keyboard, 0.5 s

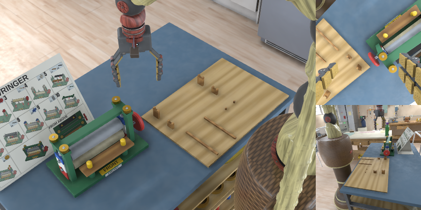R -93 908 1005, 0 100 0, -100 0 -9, 110. Base. Camera 2110, -3 71 70, 100 4 0

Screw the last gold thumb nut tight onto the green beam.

esc
